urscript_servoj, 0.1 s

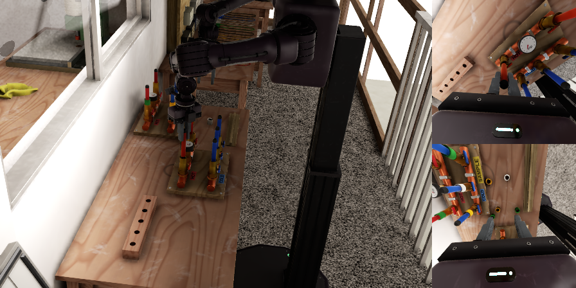R joints 79 73 -97 116 -76 -11 41, 380 -319 256, 0 0 -100, -100 -1 0, 46. L joints 86 27 -112 103 -68 -9 -62, 405 89 214, 0 1 -100, -73 -68 0, 15. Torso joints 934. Base. Camera 188 1592 1097, 6 -86 -51, -99 -10 6
servoj([1.3743, 1.2729, -1.6858, 2.0159, -1.3183, -0.1838, 0.7177]) # right
rq_move(148) # right
servoj([1.4990, 0.4738, -1.9539, 1.8046, -1.1834, -0.1589, -1.0796]) # left
rq_move(220) # left
set_torso([0.934])
set_base([0.000, 0.000, 0.0000])

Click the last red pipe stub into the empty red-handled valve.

servoj([1.4641, 0.4612, -1.9733, 1.7677, -1.1481, -0.1840, -1.1050]) # left
rq_move(255) # left
set_base([0.000, 0.000, 0.0001])
